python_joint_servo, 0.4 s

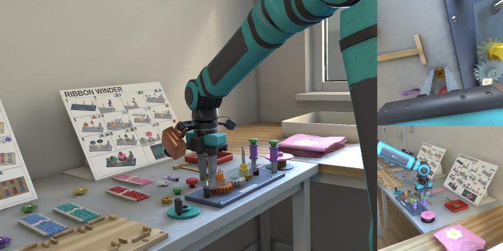R joints 18 7 109 0 64 -110, 662 -200 16, 0 0 -100, -100 -2 0, 22. Camera -60 538 311, 72 -68 -15, -69 -72 -6
arm.servo_j([0.322, 0.125, 1.904, 0.003, 1.110, -1.918])
arm.gripper.move(0.022)

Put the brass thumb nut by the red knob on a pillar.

arm.servo_j([0.327, 0.110, 1.883, 0.004, 1.147, -1.914])
arm.gripper.move(0.000)
